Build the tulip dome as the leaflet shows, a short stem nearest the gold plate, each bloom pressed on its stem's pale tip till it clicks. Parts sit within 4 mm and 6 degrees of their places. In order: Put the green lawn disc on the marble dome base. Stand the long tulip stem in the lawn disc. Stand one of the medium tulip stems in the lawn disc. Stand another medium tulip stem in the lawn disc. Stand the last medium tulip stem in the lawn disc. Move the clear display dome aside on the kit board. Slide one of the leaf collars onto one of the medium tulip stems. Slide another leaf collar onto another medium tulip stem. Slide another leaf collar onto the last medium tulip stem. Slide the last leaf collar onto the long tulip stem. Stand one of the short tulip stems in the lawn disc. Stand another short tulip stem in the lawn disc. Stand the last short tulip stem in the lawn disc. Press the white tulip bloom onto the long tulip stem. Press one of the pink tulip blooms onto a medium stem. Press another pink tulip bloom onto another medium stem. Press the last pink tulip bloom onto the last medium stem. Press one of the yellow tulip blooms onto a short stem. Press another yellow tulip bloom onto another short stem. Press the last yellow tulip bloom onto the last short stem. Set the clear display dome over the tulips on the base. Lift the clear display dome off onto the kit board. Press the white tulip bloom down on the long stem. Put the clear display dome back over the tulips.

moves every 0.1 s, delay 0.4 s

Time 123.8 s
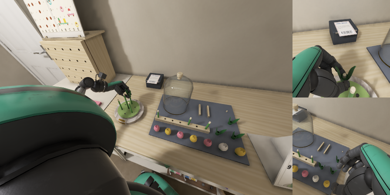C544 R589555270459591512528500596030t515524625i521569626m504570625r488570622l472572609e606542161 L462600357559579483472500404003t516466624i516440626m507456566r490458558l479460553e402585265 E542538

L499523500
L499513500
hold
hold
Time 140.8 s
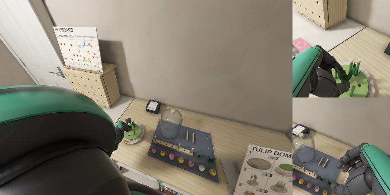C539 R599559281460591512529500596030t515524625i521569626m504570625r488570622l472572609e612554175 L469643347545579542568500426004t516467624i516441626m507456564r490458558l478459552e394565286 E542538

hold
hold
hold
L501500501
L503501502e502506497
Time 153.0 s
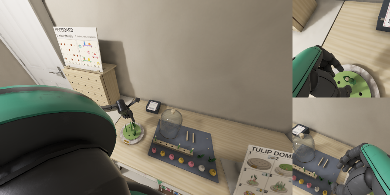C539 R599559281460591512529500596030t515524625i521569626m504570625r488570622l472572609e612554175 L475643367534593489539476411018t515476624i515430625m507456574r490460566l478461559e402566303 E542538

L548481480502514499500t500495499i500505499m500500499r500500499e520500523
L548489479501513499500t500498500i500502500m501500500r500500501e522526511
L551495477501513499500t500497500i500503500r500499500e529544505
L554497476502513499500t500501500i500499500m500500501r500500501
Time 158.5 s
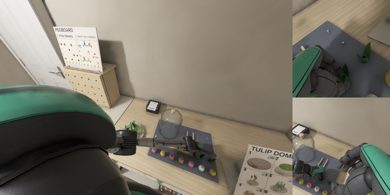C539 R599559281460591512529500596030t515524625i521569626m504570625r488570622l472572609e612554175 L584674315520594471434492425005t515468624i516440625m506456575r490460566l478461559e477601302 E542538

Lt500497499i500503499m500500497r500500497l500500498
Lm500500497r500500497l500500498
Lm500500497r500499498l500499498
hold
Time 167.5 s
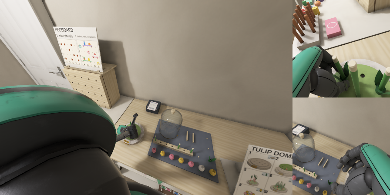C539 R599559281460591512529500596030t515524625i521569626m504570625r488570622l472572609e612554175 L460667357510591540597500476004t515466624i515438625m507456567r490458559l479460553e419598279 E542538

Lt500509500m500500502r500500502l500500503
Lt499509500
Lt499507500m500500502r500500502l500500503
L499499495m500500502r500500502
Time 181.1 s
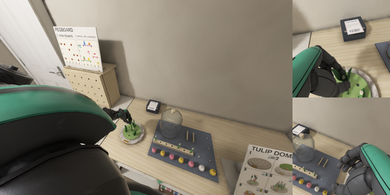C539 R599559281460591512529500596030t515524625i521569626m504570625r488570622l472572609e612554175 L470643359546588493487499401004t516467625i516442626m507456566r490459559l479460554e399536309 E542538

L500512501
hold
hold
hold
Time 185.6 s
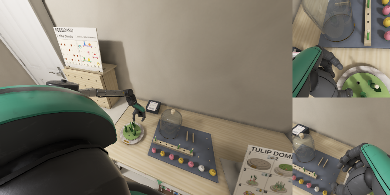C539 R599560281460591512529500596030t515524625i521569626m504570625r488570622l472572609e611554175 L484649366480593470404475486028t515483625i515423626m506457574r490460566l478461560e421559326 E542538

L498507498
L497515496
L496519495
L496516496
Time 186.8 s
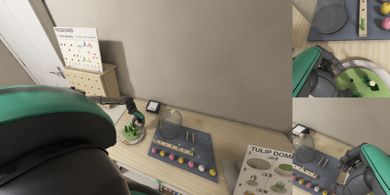C539 R599560281460591512529500596030t515524625i521569626m504570625r488570622l472572609e612554175 L483661362480593470404475486028t515483625i515423626m506457574r490460566l478461560e422564325 E542538

hold
hold
L500500499
L500500498
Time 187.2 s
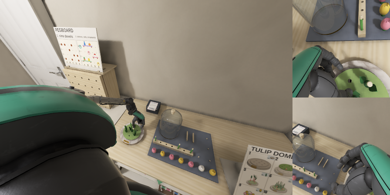C539 R599560281460591512529500596030t515524625i521569626m504570625r488570622l472572609e612554175 L483661362480593470404475486028t515483625i515423626m506457574r490460566l478461560e422564325 E542538

hold
hold
hold
hold
L500496504
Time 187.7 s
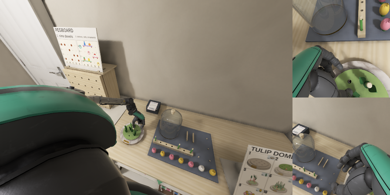C539 R599560281460591512529500596030t515524625i521569626m504570625r488570622l472572609e612554175 L483661361480593470404475486028t515483625i515423626m506457574r490460566l478461560e422563325 E542538

L501493508
L502487510
L503483509
L503481507
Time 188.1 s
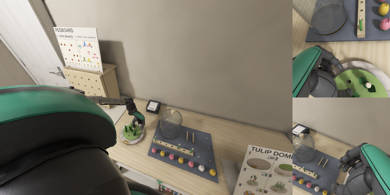C539 R599560281460591512529500596030t515524625i521569626m504570625r488570622l472572609e612554175 L483661361480593470404475486028t515483625i515423626m506457574r490460566l478461560e422563325 E542538

L504484504
L502490502
hold
hold
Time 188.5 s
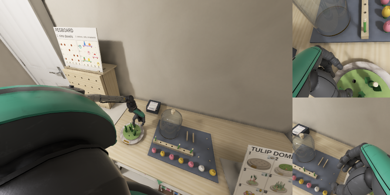C539 R599560281460591512529500596030t515524625i521569626m504570625r488570622l472572609e612554175 L484656365480593470404475486028t515483625i515423626m506457574r490460566l478461560e422562326 E542538

hold
L500491500500503498500
L498482500501505496500
L493475500501508494500
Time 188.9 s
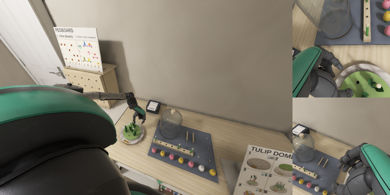C539 R599560281460591512529500596030t515524625i521569626m504570625r488570622l472572609e612554175 L484653366480593470404475486028t515483625i515423626m506457574r490460566l478461560e421561326 E542538

L485476500501510492500
L474481502500512490500
L464489503500513490500
L460496504499512490500
L462500504499511491500
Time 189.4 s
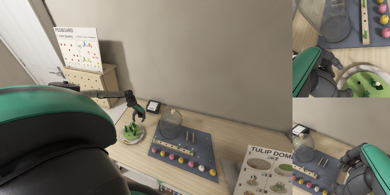C539 R599560281460591512529500596030t515524625i521569626m504570625r488570622l472572609e611554175 L483646366483595473402481493028t515483625i515423626m506457574r490460566l478461560e417556325 E542538

L471509503499508494500
L481517501499506496500
L491522500
L496520500
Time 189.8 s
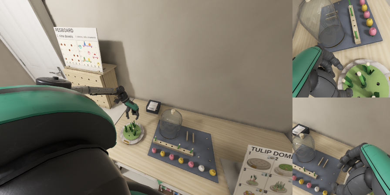C539 R599560281460591512529500596030t515524625i521569626m504570625r488570622l472572609e612554175 L469642367492596475401495510028t515483625i515423626m506457574r490460566l478461560e414552323 E542538

L499513500
hold
hold
hold
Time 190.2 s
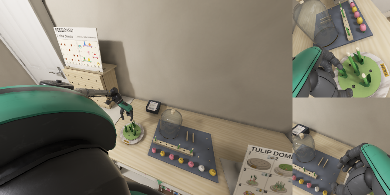C539 R599560281460591512529500596030t515524625i521569626m504570625r488570622l472572609e612554175 L463648368496597474401500517028t515483625i515423626m506457574r490460566l478461560e416558323 E542538

L500507498
L499514496
L499517495
L499515496
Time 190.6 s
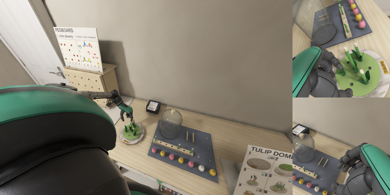C539 R599560281460591512529500596030t515524625i521569626m504570625r488570622l472572609e612554175 L462651368495597474401500517028t515483625i515423626m506457574r490460566l478461560e417559323 E542538

L499512496
L498509496
L499504497
L499501497
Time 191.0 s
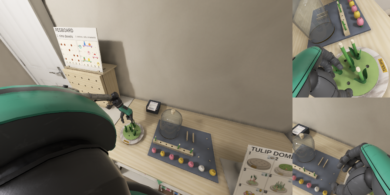C539 R599560281460591512529500596030t515524625i521569626m504570625r488570622l472572609e612554175 L462656366495597474401500517028t515483625i515423626m506457574r490460566l478461560e418562323 E542538

hold
hold
L500500500
hold
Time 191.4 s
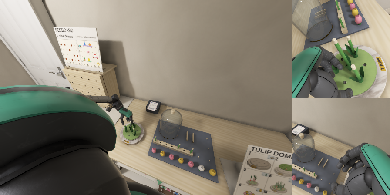C539 R599560281460591512529500596030t515524625i521569626m504570625r488570622l472572609e612554175 L462659365495597474401500516028t515483625i515423626m506457574r490460566l478461560e418563323 E542538

hold
L499499499
hold
hold
L500500500
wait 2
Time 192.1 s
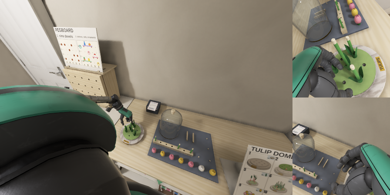C539 R599560281460591512529500596030t515524625i521569626m504570625r488570622l472572609e612554175 L461659364495597474401500516028t515483625i515423626m506457574r490460566l478461560e418562322 E542538

hold
L499500499
hold
hold
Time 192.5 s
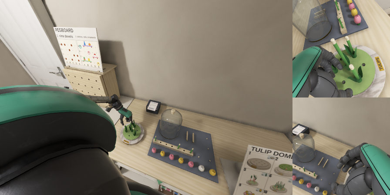C539 R599560281460591512529500596030t515524625i521569626m504570625r488570622l472572609e612554175 L461659364495597474401500516028t515483625i515423626m506457574r490460566l478461560e418562323 E542538

L499499500
hold
hold
hold
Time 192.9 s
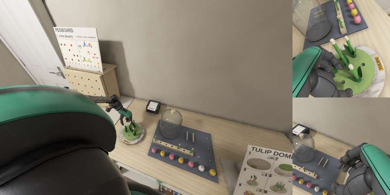C539 R599560281460591512529500596030t515524625i521569626m504570625r488570622l472572609e612554175 L461659364495597474401500516028t515483625i515423626m506457574r490460566l478461560e418562322 E542538

L502497503
L503493505
L504488507
L503484506
L503483506
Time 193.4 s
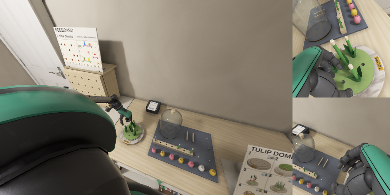C539 R599560281460591512529500596030t515524625i521569626m504570625r488570622l472572609e612554175 L461659364495597474401500516028t515483625i515423626m506457574r490460566l478461560e418562322 E542538

L502485504
L501491502
hold
L500499500
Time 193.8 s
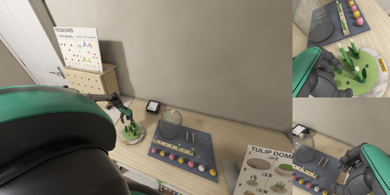C539 R599560281460591512529500596030t515524625i521569626m504570625r488570622l472572609e612554175 L462654367495597475401500517028t515483625i515423626m506457574r490460566l478461560e417560323 E542538

hold
hold
L505491498499499500500t500493500i500507500
L511481496497497500500t500487500i500512500
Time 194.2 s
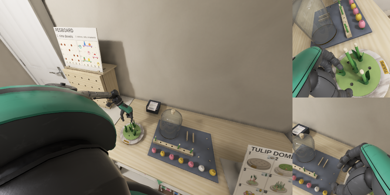C539 R599560281460591512529500596030t515524625i521569626m504570625r488570622l472572609e612554175 L462651368495597474401500516028t515483625i515423626m506457574r490460566l478461560e417559323 E542538

L520468493494495501500t500497499i500503499
L527462490492493501500t500493498i500507498m500500499r500499499l501500499
L537464486491492501500t500497500i500505500m500499500r500499501l501500500
L543473483490492500500t500498500i500503500
L549484482490492500500t500499501i500502501m500500501
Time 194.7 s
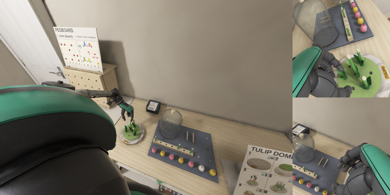C539 R599560281460591512529500596030t515524625i521569626m504570625r488570622l472572609e612554175 L467644366496595471401500513015t515474625i515432626m506457574r490460566l478461560e415555323 E542538

L551493481491492499500i500502500
L552501481491493499500t500495499i500506499m500500499r500500499l500500499
L551506480491493499500t500499500i500501500m501500500r499500500l499500500
L549514481491493499500t500495499i500504499r500500499l500500499
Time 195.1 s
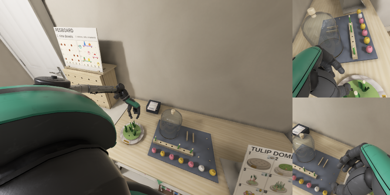C539 R599560281460591512529500596030t515524625i521569626m504570625r488570622l472572609e612554175 L483632360499591458400500502012t515473624i515435625m506456574r491460566l479461560e415553324 E542538

L544522483492492499500t500500501i500498500m500500501r499500500l500500501
L534531487494494499500t500498499i500503499l501500500
L523535491496495499500t500501501i500498501
L511533496t500501500
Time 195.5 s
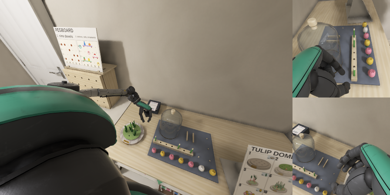C539 R599560281460591512529500596030t515524625i521569626m504570625r488570622l472572609e612554175 L503634352504585447400500493008t515470624i516438625m507457574r490460566l478461559e422561326 E542538

L503526499499499500500
L499514500
hold
L500500500r501500500
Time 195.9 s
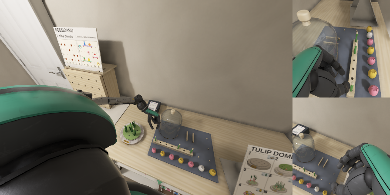C539 R599560281460591512529500596030t515524625i521569626m504570625r488570622l472572609e611554175 L514647347509581442401500486007t515469624i516437626m506457574r490460566l479461560e430571326 E542538

hold
hold
L501505496
L502511492
L502516488
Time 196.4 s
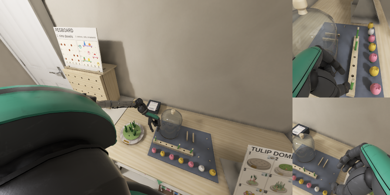C539 R599560281460591512529500596030t515524625i521569626m504570625r488570622l472572609e612554175 L514650348509581442401500486008t515470624i516437626m506457574r490460566l479461559e432573326 E542538

L502517488501500500500
L502516489
L502512491
L501506495
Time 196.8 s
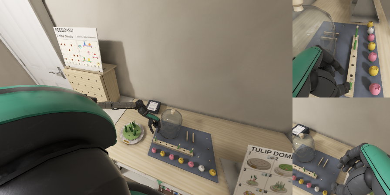C539 R599560281460591512529500596030t515524625i521569626m504570625r488570622l472572609e612554175 L515654345509581442401500486008t515470624i516437626m506457574r491460566l479461559e432574325 E542538

hold
hold
Lt500498500i500504500
Lt500496500i500506500
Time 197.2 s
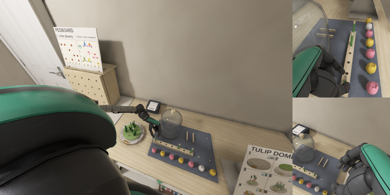C539 R599560281460591512529500596030t515524625i521569626m504570625r488570622l472572609e612554175 L516659341509581442401500486008t515470624i516437626m506457574r491460566l479461559e433577324 E542538

Lt500496500i500506500
Lt500496500i501507500
Lt500496500i501507500
Lt500496500i501507499
Lt500498499i501505498
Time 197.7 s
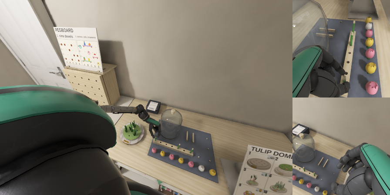C539 R599560281460591512529500596030t515524625i521569626m504570625r488570622l472572609e612554175 L516659341509581442401500486004t515467624i516441626m506457574r491460566l479461559e433577324 E542538

Lt501492497i502509496m500500498r499500498l500500499
Lt501485494i502514494m500500497r499500497l500500497
Lt501483494i502515494
L500500500m500500497r500500497l501500497
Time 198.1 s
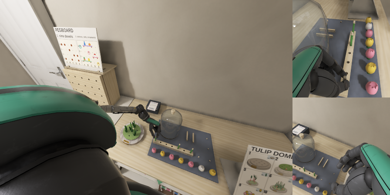C539 R599560281460591512529500596030t515524625i521569626m504570625r488570622l472572609e612554175 L516659341509581442401500486000t515465625i516446626m506457574r491460566l479461559e433576324 E542538

Lt502490497i502511496m500500497r500500497l501499497
Lt502495499i501507498m500500497
Lm500500497r500500497l500500498
Lm500500497r500499497l500500498
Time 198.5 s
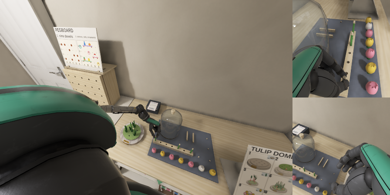C539 R599560281460591512529500596030t515524625i521569626m504570625r488570622l472572609e612554175 L516659341509581442401500486000t515464624i516446625m506456572r490460563l479461557e433577324 E542538

Lt501493498m500500497l500499498
L500494500
L500484500i501506498m500499498r500499499l500499499
L499476501
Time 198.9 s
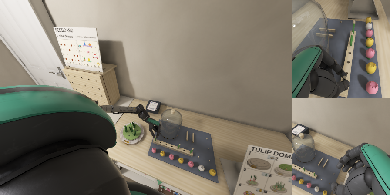C539 R599560281460591512529500596030t515524625i521569626m504570625r488570622l472572609e612554175 L516659341509581442401500486000t515465624i516446626m506456568r490460560l479460554e433577324 E542538

L497474501
L488480506
L474489515500499500500
L460497523499498500500t501492497i501507497r500499500
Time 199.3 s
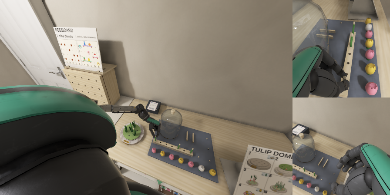C539 R599560281460591512529500596030t515524625i521569626m504570625r488570622l472572609e611554175 L516655341509581442401500486000t515465624i516446626m506456565r490459558l478459552e430574324 E542538

L452500528499498500500t501493498
L448502529499498500500
L448504530500498500500i501507498
L454505525
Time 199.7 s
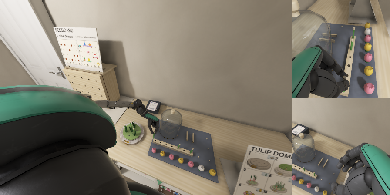C539 R599560281460591512529500596030t515524625i521569626m504570625r488570622l472572609e611554175 L509649345509582443401500485000t515465624i516446626m506455565r490458557l478459552e425568324 E542538

L465504519500499500500t501492498
L479502511t501491498i501509497m500500499r500500499
L491501505t501493498i501507497
hold
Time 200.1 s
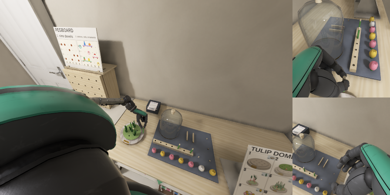C539 R599560281460591512529500596030t515524625i521569626m504570625r488570622l472572609e612554175 L489650357511581443402500482000t515465624i516446626m506455565r490458557l478459552e423567324 E542538

Li501507498
hold
hold
L501502500
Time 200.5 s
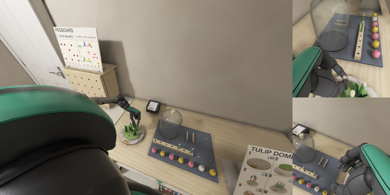C539 R599560281460591512529500596030t515524625i521569626m504570625r488570622l472572609e612554175 L481651361512581442402501481000t515464624i516446626m506455564r490458557l478459552e423568324 E542538

L501504500
L501505500
L500504500
L500504500
